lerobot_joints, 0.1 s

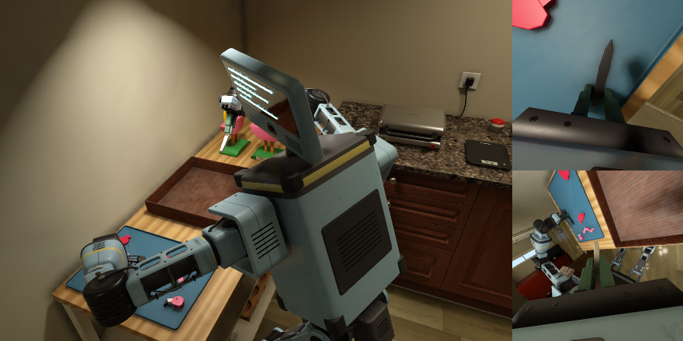R joints 126 26 -79 72 -47 92 39, 516 -58 368, -31 57 -76, 15 -76 -63, 9. L joints 92 83 -88 103 83 -70 61, 406 501 19, 1 -1 -100, -64 76 -1, 24. Torso joints 425. Base. Camera -484 646 1010, 63 -53 -56, -66 -75 -3
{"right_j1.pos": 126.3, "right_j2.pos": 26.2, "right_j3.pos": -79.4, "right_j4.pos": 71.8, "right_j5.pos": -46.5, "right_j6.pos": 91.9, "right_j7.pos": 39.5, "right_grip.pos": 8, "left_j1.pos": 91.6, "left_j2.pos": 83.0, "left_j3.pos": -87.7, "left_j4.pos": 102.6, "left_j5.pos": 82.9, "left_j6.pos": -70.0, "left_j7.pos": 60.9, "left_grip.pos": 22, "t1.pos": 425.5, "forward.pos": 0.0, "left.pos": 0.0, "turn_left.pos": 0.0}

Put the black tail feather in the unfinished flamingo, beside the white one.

{"right_j1.pos": 126.3, "right_j2.pos": 26.2, "right_j3.pos": -79.4, "right_j4.pos": 71.9, "right_j5.pos": -46.5, "right_j6.pos": 91.9, "right_j7.pos": 39.5, "right_grip.pos": 0, "left_j1.pos": 91.6, "left_j2.pos": 83.0, "left_j3.pos": -87.7, "left_j4.pos": 102.6, "left_j5.pos": 82.9, "left_j6.pos": -70.0, "left_j7.pos": 60.9, "left_grip.pos": 0, "t1.pos": 425.5, "forward.pos": 0.0, "left.pos": -0.2, "turn_left.pos": 0.0}
